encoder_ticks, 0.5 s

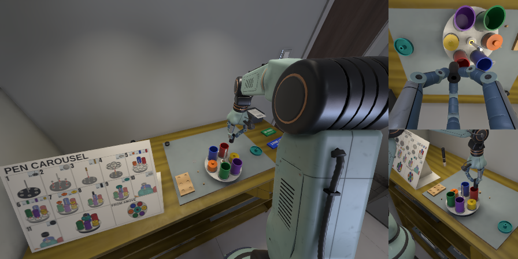R joints 25 14 93 3 66 -85, 439 -198 214, 1 0 -100, 51 86 0, 19, tips 0 -16 146, 16 9 146, -15 9 146. Torso joints 293. Base. Camera 51 177 649, 72 -30 -62, -38 -93 0
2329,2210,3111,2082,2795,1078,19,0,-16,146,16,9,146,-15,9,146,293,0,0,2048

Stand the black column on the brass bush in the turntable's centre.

2273,2105,3222,2076,2788,1136,4,0,-6,142,4,2,140,-4,2,140,293,0,0,2048
